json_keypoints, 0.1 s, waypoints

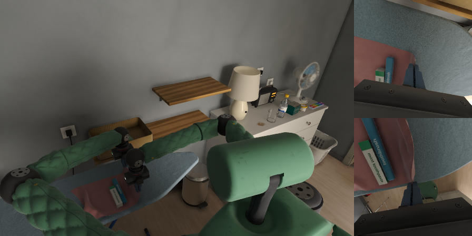R 633 87 61, 0 -2 -100, 1 -100 2, 2. L 830 88 60, 0 -3 -100, 0 -100 3, 2. Base. Camera -119 344 975, 72 -45 -53, -50 -86 4
{"right": {"points": [632.7, 89.7, 180.8, 632.9, 98.0, 60.6, 633.1, 76.0, 61.1]}, "left": {"points": [830.1, 90.8, 180.0, 829.7, 76.5, 60.3, 829.7, 98.6, 59.7]}, "base": [0.0, 0.0, 0.000]}

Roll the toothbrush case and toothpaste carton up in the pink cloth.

{"right": {"points": [633.3, 96.5, 187.3, 633.3, 106.5, 67.2, 633.3, 86.5, 67.3]}, "left": {"points": [829.4, 97.0, 186.1, 829.8, 87.3, 66.1, 829.7, 107.3, 66.2]}, "base": [-0.1, 0.0, 0.000]}
